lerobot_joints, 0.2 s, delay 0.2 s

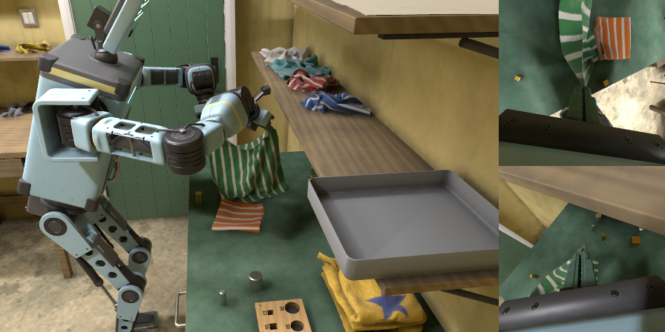R joints 109 35 -83 102 -113 53 31, 602 -44 1069, 54 50 -67, 67 -74 0, 2. L joints 97 37 -73 124 -101 80 54, 412 57 1003, 14 -38 -91, -53 -81 26, 2. Torso joints 449. Base. Camera 407 -1305 1600, 9 88 -47, 99 -10 0
{"right_j1.pos": 109.4, "right_j2.pos": 34.5, "right_j3.pos": -82.9, "right_j4.pos": 101.5, "right_j5.pos": -112.9, "right_j6.pos": 53.3, "right_j7.pos": 30.9, "right_grip.pos": 2, "left_j1.pos": 97.2, "left_j2.pos": 37.4, "left_j3.pos": -72.5, "left_j4.pos": 124.3, "left_j5.pos": -100.8, "left_j6.pos": 80.3, "left_j7.pos": 54.0, "left_grip.pos": 2, "t1.pos": 448.7, "forward.pos": 0.0, "left.pos": 0.0, "turn_left.pos": 0.0}

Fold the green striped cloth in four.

{"right_j1.pos": 106.2, "right_j2.pos": 30.1, "right_j3.pos": -84.1, "right_j4.pos": 98.5, "right_j5.pos": -115.4, "right_j6.pos": 50.6, "right_j7.pos": 29.5, "right_grip.pos": 0, "left_j1.pos": 95.4, "left_j2.pos": 38.1, "left_j3.pos": -72.8, "left_j4.pos": 124.8, "left_j5.pos": -102.0, "left_j6.pos": 80.2, "left_j7.pos": 60.8, "left_grip.pos": 0, "t1.pos": 448.8, "forward.pos": 0.0, "left.pos": 0.0, "turn_left.pos": 0.0}
